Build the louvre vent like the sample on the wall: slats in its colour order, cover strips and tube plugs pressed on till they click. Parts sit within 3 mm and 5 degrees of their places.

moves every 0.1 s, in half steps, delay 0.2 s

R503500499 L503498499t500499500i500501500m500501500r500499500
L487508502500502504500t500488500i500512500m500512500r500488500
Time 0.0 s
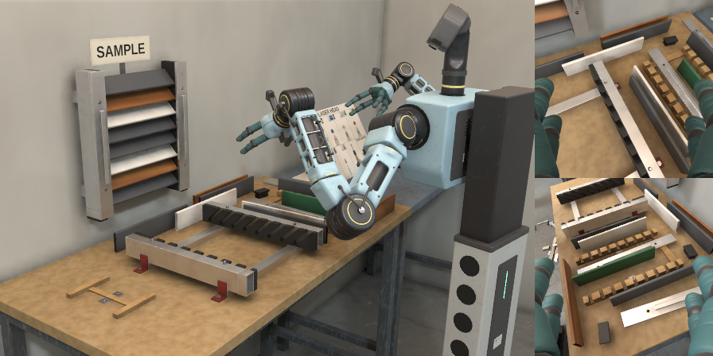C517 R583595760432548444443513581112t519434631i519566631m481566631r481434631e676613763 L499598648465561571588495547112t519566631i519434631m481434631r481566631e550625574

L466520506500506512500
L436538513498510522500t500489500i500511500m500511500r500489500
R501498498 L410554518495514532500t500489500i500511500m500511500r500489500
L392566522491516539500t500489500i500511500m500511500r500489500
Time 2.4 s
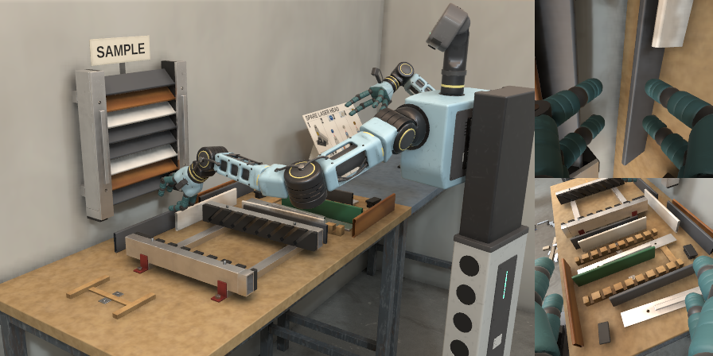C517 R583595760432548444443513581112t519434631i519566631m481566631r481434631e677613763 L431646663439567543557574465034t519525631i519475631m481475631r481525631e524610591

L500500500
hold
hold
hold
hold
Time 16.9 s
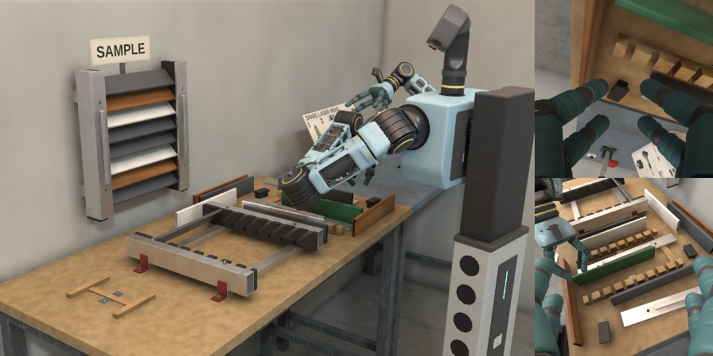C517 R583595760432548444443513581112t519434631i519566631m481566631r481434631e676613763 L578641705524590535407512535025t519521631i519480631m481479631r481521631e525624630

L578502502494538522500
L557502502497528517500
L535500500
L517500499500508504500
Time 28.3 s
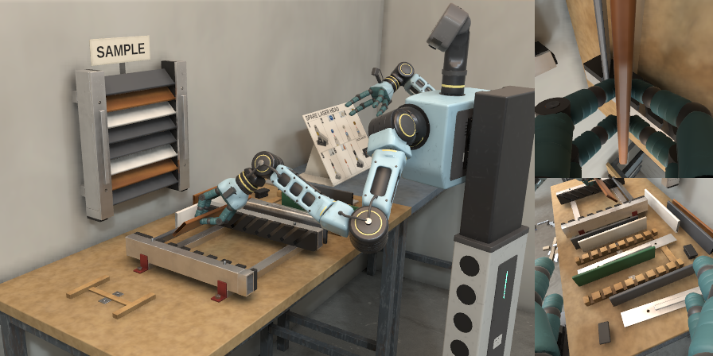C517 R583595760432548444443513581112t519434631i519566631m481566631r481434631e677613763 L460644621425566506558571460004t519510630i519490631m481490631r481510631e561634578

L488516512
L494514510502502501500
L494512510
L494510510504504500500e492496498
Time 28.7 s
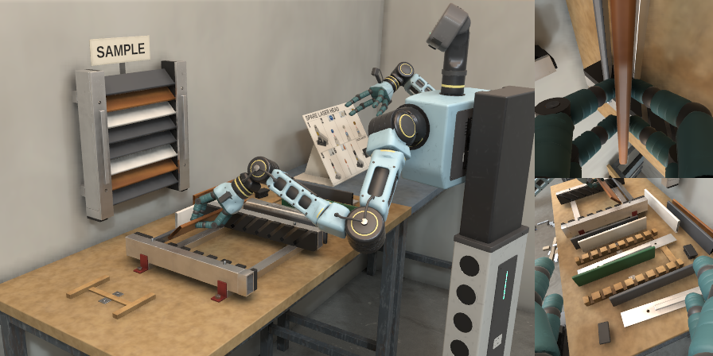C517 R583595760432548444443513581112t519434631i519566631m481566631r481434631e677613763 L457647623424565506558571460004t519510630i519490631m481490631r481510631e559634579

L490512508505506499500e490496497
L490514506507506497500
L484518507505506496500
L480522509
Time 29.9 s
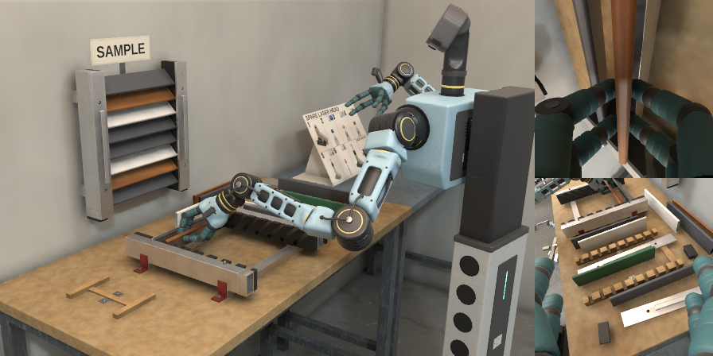C517 R583595760432548444443513581112t519434631i519566631m481566631r481434631e676614763 L446660630426566512557572461004t519510630i519490631m481490631r481510631e552635584

hold
hold
hold
L500500500500500500500t500486494i500524486m500524487r500478488
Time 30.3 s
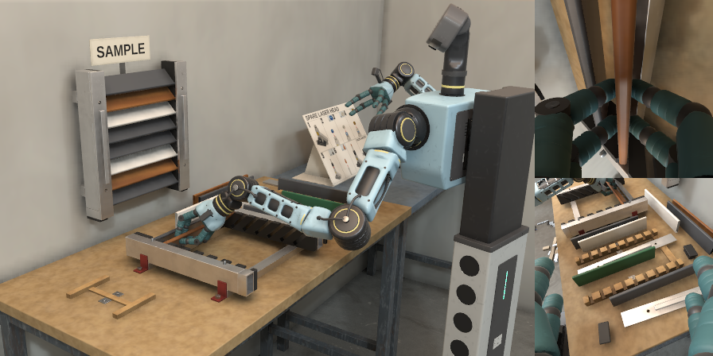C517 R583595760432548444443513581112t519434631i519566631m481566631r481434631e676614763 L445661631426566512557572461004t519510631i519490631m481490631r481510631e551635585

Lt500495498i500509496m500508496r500492496
Lt500501500i500499500m500499500r500501500
Lt500503500i500497500m500497500r500503500
Lt500505500i500495500m500495500r500505500
Lt500507500i500492500m500493500r500507500
Lt500506500i500494500
Lt500503500
L507494497i500499500m500499500r500501500
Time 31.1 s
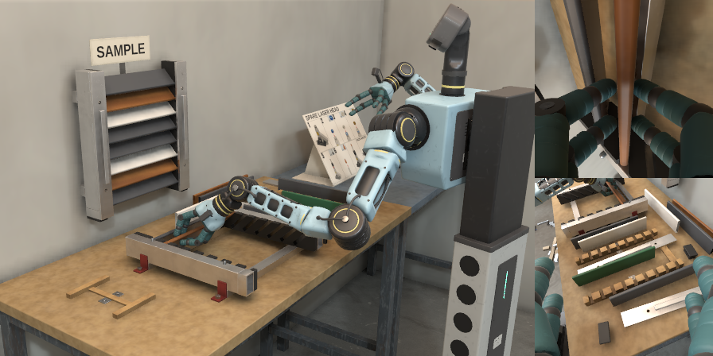C517 R583595760432548444443513581112t519434631i519566631m481566631r481434631e676614763 L445661631426566512557572461017t519517631i519483631m481484631r481516631e551635585

L519480488
L534462478t500503500i500497500m500497500r500503500
L550440471
L559424475499500497500
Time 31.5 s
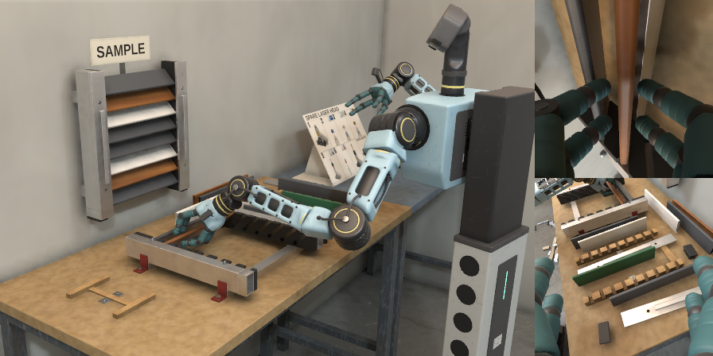C517 R583595760432548444443513581112t519434631i519566631m481566631r481434631e676614763 L446660630426566513557572461021t519519631i519481631m481481631r481519631e553635583

L554420511500502493500
L543422556500506488500
L528432598501508482500
L518440622501508479500
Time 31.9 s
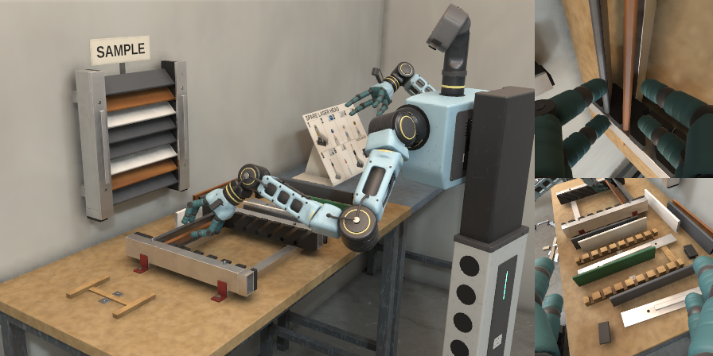C517 R583595759432548444443513581112t519434631i519566631m481566631r481434631e676614763 L454649628427567513558571460027t519522631i519479631m481479631r481521631e554633580

L511448630500508477500
L509452633500508477500
L509460633500508477500
L509470638502510478500
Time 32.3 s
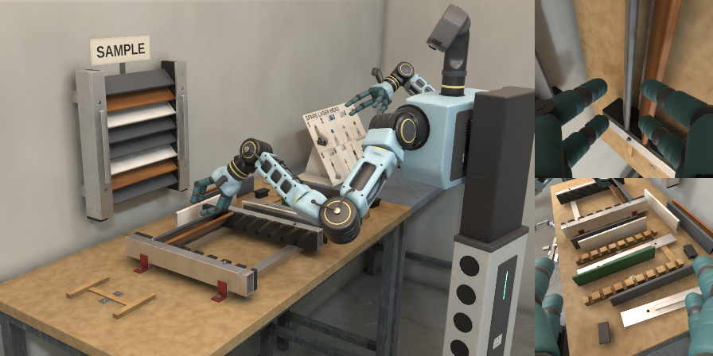C517 R583595760432548444443513581112t519434631i519566631m481566631r481434631e676614763 L457640647436575516564564458027t519522631i519478631m481479631r481522631e539628588

L508482640502510478500
L508492642502510478500
L509502645502510478500
L509512645502510478500
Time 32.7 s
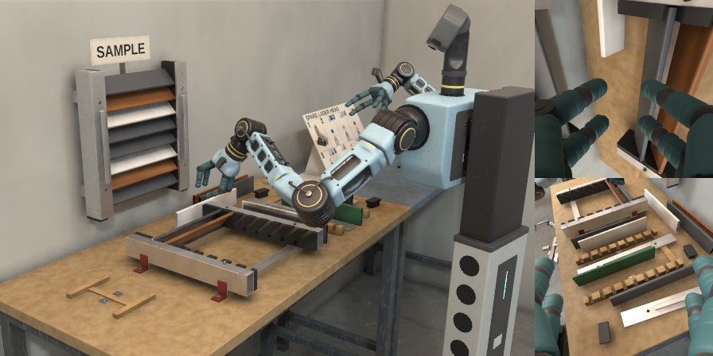C517 R583595760432548444443513581112t519434631i519566631m481566631r481434631e676613763 L459637669446582518570556455027t519522631i519478631m481479631r481522631e527624604

L509520645501510479500
L509524641501510479500
L509522626501510482500
L508518605502508485500
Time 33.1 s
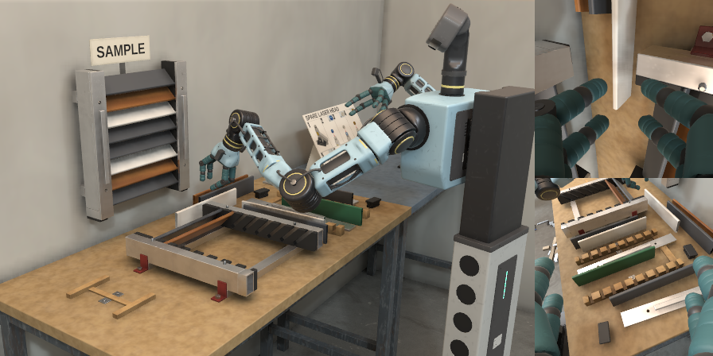C517 R583595760432548444443513581112t519434631i519566631m481566631r481434631e677613763 L460639691458588520574547452027t519522631i519478631m481479631r481522631e523622625

L506512569
L505504538
hold
hold
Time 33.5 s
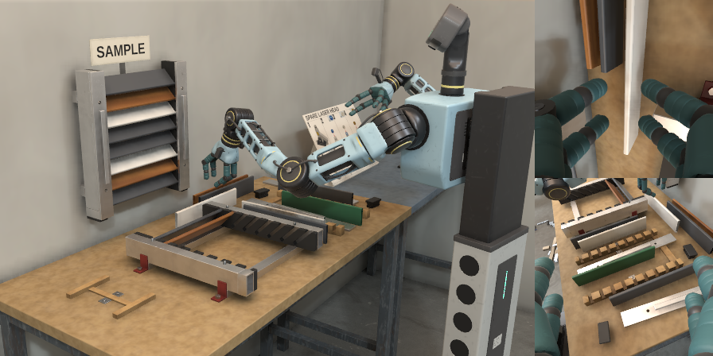C517 R583595760432548444443513581112t519434631i519566631m481566631r481434631e677614763 L461642707466591522576541449027t519522631i519478631m481479631r481522631e523618637

hold
hold
L496518502
L489536507
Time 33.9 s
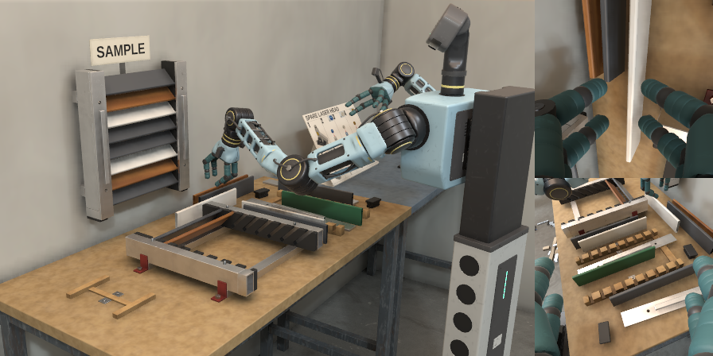C517 R583595760432548444443513581112t519434631i519566631m481566631r481434631e677614763 L461642708466591522576541449027t519522631i519478631m481479631r481522631e523618637

L481558512
L477568514
L479570511
L487564506
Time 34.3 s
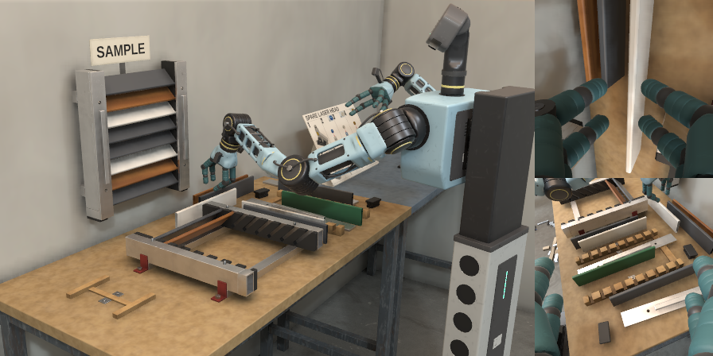C517 R583595760432548444443513581112t519434631i519566631m481566631r481434631e677614763 L458650710466591523576541449027t519522631i519478631m481479631r481522631e524619639

L493556503
L498548499
L501540498
L501534498
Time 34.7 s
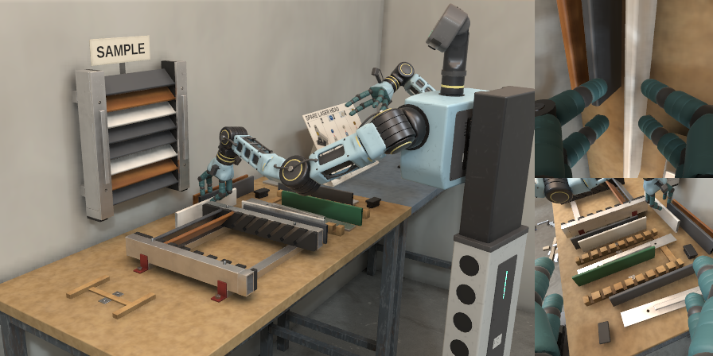C517 R583595760432548444443513581112t519434631i519566631m481566631r481434631e677614763 L457659711466591523576541449027t519522631i519478631m481479631r481522631e525620641

L503522499
hold
hold
Lt500496500i500505500m500505500r500495500
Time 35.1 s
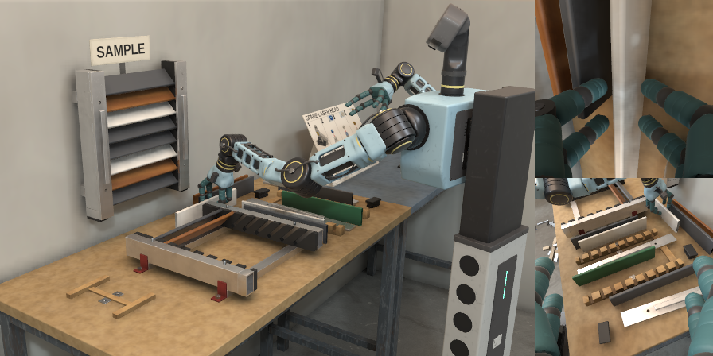C517 R583595760432548444443513581112t519434631i519566631m481566631r481434631e677614763 L457664711466591522576541449027t519522631i519478631m481479631r481522631e526621641

hold
Lt500496500i500505500m500505500r500495500
Lt500496500i500505500m500505500r500495500
Lt500496500i500505500m500505500r500495500
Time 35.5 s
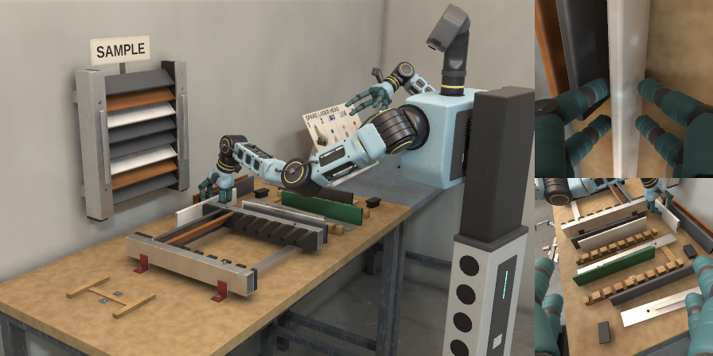C517 R583595760432548444443513581112t519434631i519566631m481566631r481434631e677614763 L457664711466591523576541449019t519518631i519483631m481483631r481517631e526621641

Lt500496500i500505500m500505500r500495500
Lt500496500i500505500m500505500r500495500
Lt500496500i500505500m500505500r500500499
Lt500497499i500506498m500506498r500494498
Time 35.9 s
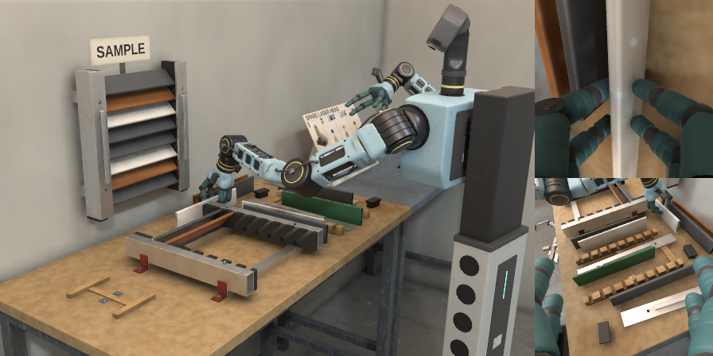C517 R583595760432548444443513581112t519434631i519566631m481566631r481434631e677614763 L457664711466591523576541449010t519514631i519487631m481487631r481513631e526621641

Lt500490495i500517491m500517491r500482491
Lt500483491i500527484m500527484r500471484
Lt500481489i500528482m500528482r500469481
Lt500481490i500526484m500526484r500470482
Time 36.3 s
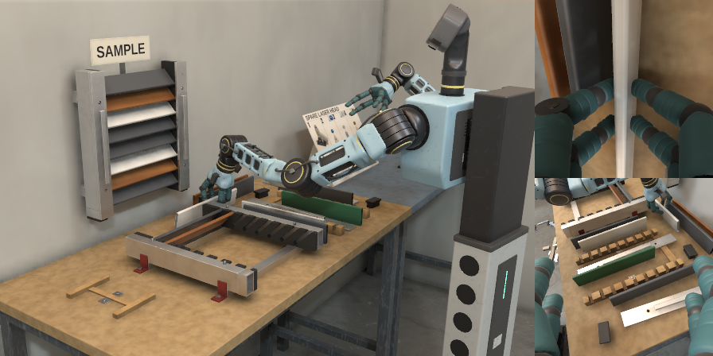C517 R583595760432548444443513581112t519434631i519566631m481566631r481434631e677614763 L457664711466591523576541449005t519512630i519491630m481491630r481512631e526621641

hold
Lt500482491
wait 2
L510472492
L518444485
L532408477
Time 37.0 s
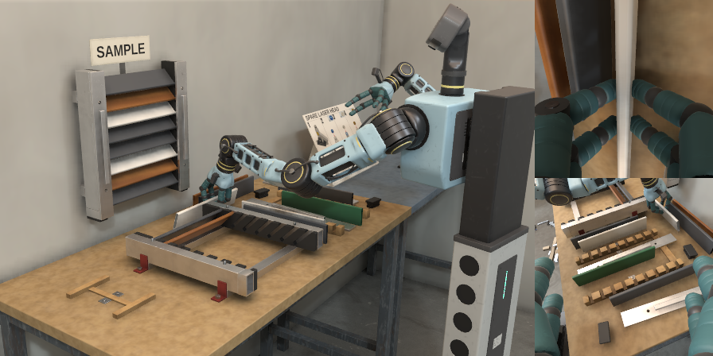C517 R583595760432548444443513581112t519434631i519566631m481566631r481434631e677614763 L457664711466591523576541449004t519511630i519491630m481491630r481511631e526622640

L543384467
L549374453502500501500
L551380435502500504500
L547414405507500511500
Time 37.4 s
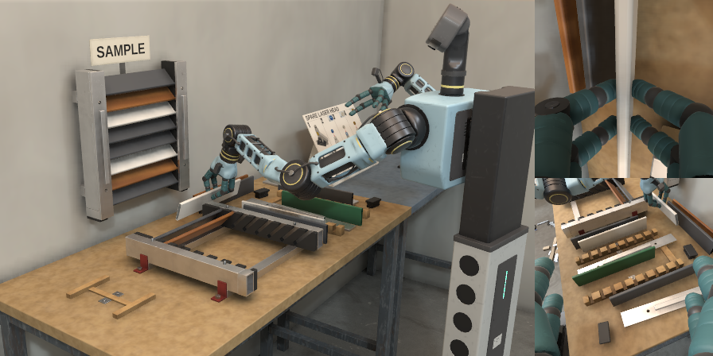C517 R583595760432548444443513581112t519434631i519566631m481566631r481434631e677614763 L461650708466591523576541449004t519511630i519491630m481491630r481511631e524622635

L543450377510500518500
L539478356512498523500
L536492347512498526500
L536496347511498528500
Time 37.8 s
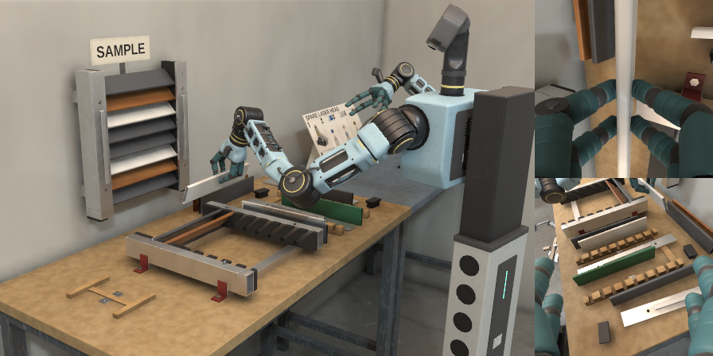C517 R583595760432548444442513581112t519434631i519566631m481566631r481434631e677614763 L468637693460587527573549452004t519511630i519491630m481491630r481511631e526626617

L536498349511500528500
L536496349511500528500
L535496348513498529500
L534498346513498529500
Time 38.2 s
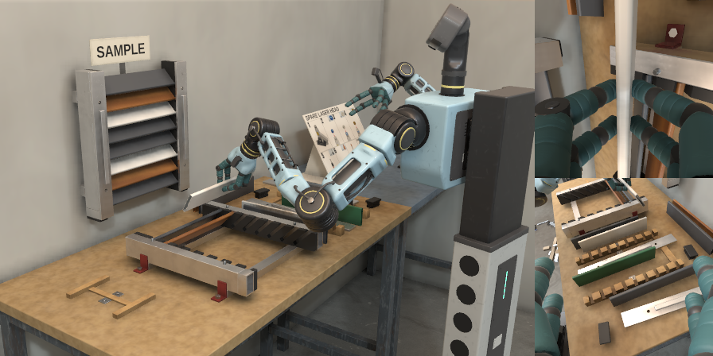C517 R583595759432548444442513581112t519434631i519566631m481566631r481434631e677614763 L473637670448578534565562457004t519511630i519491630m481491630r481511631e539631591

L533500343511496528500
L530506348510496527500
L527516360508496526500
L519534397505496519500i500525485m500525485r500470481
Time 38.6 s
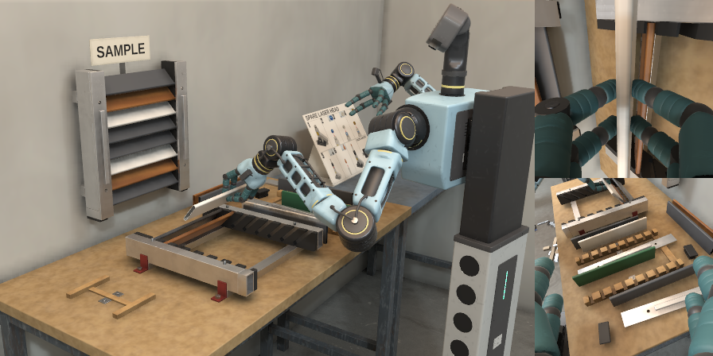C517 R583595760432548444442513581112t519434631i519566631m481566631r481434631e676614763 L477637647437567540555574463004t519511630i519491630m481491630r481511631e565636578

L512548437
L506542471
hold
hold
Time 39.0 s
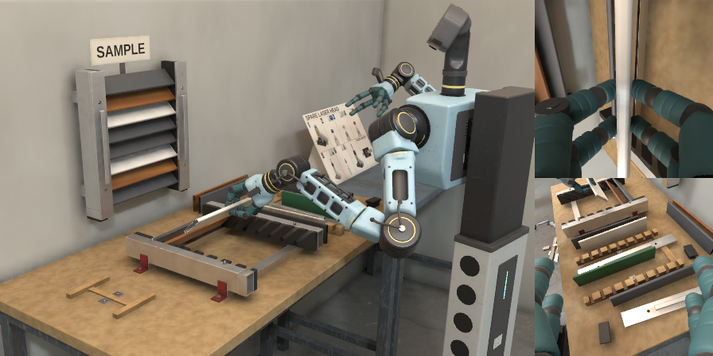C517 R583595759432548444443513581112t519434631i519566631m481566631r481434631e676614763 L480642632431559541548581466004t519511630i519491630m481491630r481511630e582637577

hold
hold
hold
L492504505498498499500
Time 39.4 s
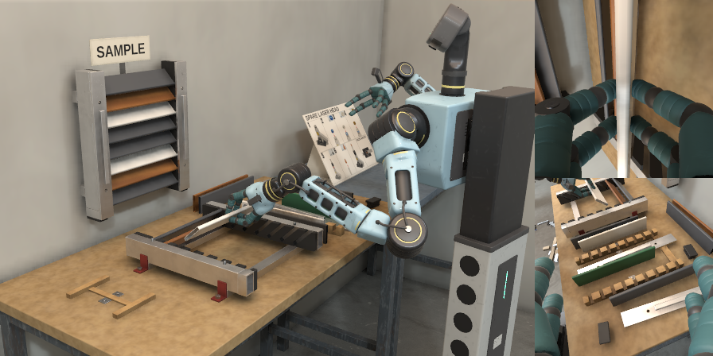C517 R583595760432548444443513581112t519434631i519566631m481566631r481434631e676614763 L480644631430559541548581466004t519511630i519491630m481491630r481511630e583637577

L485510510498498496500
L481516512498498496500
L482518510
L487516511498498499500
